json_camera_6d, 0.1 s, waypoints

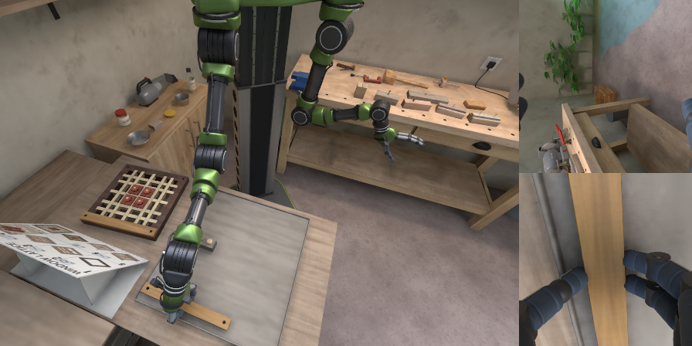R -236 413 763, -3 65 76, 35 -71 61, 27, tips 0 -22 145, 12 22 146, -12 22 147. L 659 -99 1098, 80 60 7, -41 45 80, 126, tips 0 75 145, 12 -74 147, -12 -74 147. Base. Camera 882, 4 -66 -75
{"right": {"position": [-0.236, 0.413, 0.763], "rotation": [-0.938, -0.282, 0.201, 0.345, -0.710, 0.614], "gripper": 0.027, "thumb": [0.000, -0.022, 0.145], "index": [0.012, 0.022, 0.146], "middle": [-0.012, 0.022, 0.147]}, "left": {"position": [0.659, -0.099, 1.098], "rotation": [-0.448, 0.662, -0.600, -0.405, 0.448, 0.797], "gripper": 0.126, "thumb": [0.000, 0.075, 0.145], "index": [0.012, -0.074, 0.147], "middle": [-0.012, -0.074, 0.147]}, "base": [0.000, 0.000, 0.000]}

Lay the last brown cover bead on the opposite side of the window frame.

{"right": {"position": [-0.235, 0.371, 0.722], "rotation": [-0.938, -0.282, 0.201, 0.345, -0.709, 0.615], "gripper": 0.013, "thumb": [0.000, -0.005, 0.138], "index": [0.012, 0.007, 0.142], "middle": [-0.012, 0.007, 0.142]}, "left": {"position": [0.658, -0.099, 1.097], "rotation": [-0.448, 0.662, -0.601, -0.406, 0.448, 0.796], "gripper": 0.126, "thumb": [0.000, 0.075, 0.145], "index": [0.012, -0.074, 0.147], "middle": [-0.012, -0.074, 0.147]}, "base": [0.000, 0.000, 0.000]}
